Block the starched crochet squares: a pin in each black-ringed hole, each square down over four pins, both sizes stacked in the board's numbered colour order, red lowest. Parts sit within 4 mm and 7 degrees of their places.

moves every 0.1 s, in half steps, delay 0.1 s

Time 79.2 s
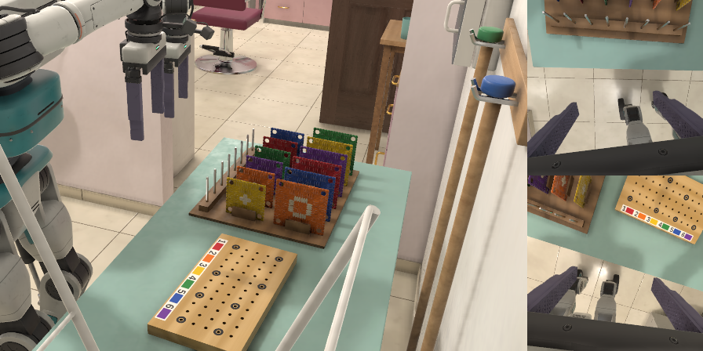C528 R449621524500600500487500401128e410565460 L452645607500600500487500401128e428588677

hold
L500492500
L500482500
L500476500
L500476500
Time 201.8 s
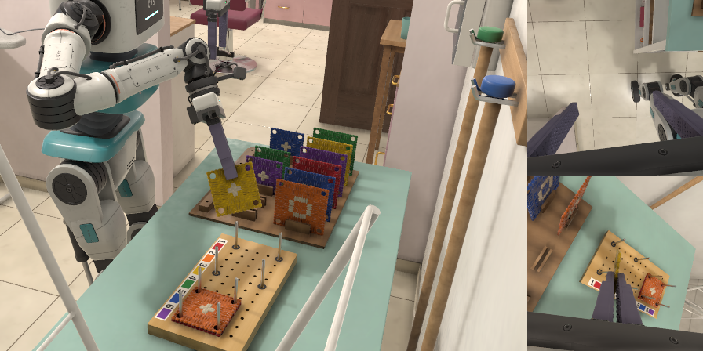C528 R492647518538582456497454411005e411601500 L472639713500600500483500401128e427586772

R491498441474480487500
R491502443472480487500
R491506445473478489500
R493508444473478489500
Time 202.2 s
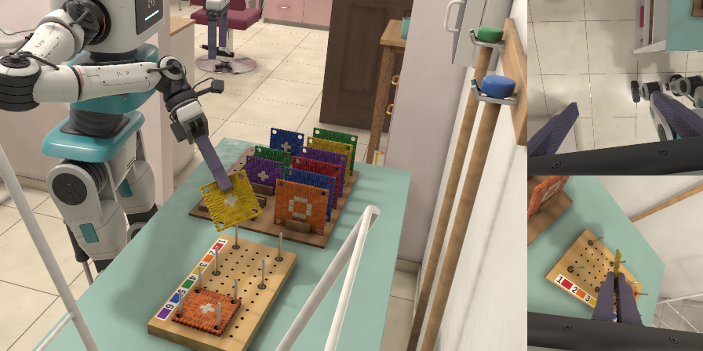C528 R490647505552567447505436423005e395593498 L471639713500600500483500401128e427586772

R493510444474478487500
R493512444474480487500
R494514446472480487500
R496514446472478487500
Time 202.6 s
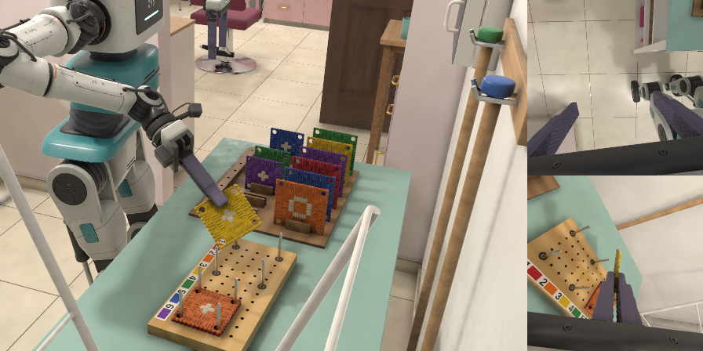C528 R489650491568549445510420441005e383581500 L471639713500600500483500401128e427586772

R496516446472478487500
R494518448472480487500
R492518449472480487500
R492518451472478487500
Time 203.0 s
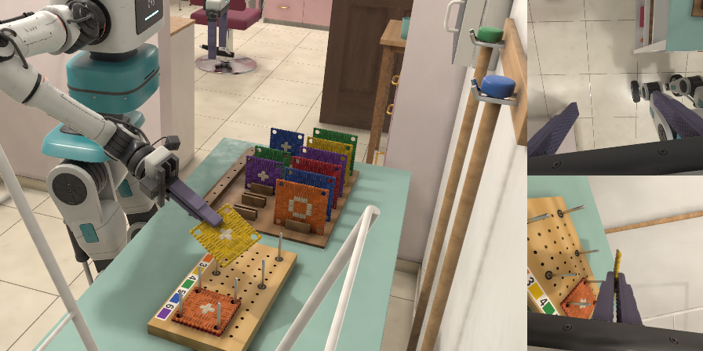C528 R487654480580531448509409460005e382580500 L471639713500600500483500401128e427586772

R488520451473478489500
R486522451473478489500
R484522452472478487500
R482524454472478487500
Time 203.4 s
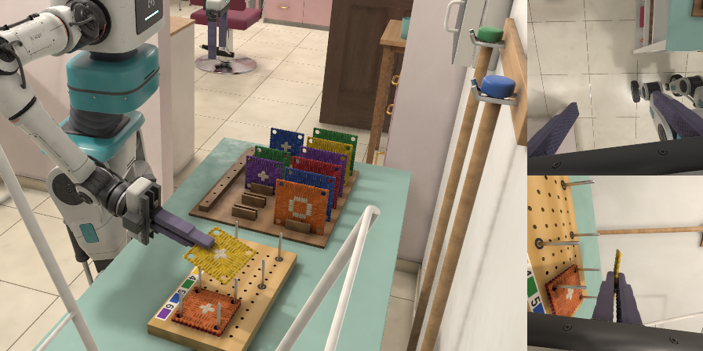C528 R485658470589516457507403479005e384583500 L471639713500600500483500401128e427586772

R481526462477480491500
R482528470479482492500
R487522479483488494500
R492518487489492495500
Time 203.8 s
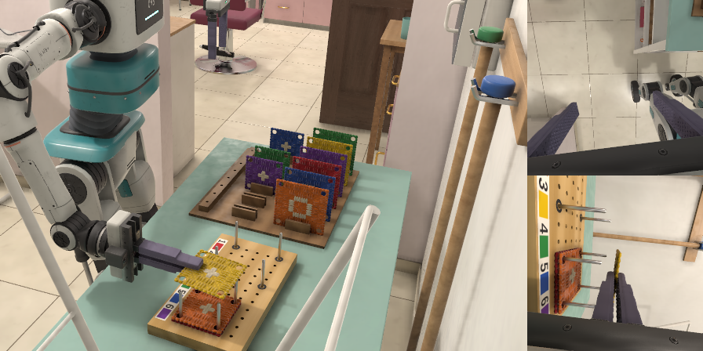C528 R481664462595503469502400496005e388593499 L471639713500600500483500401128e427586772

R497510494494496497500
hold
hold
hold
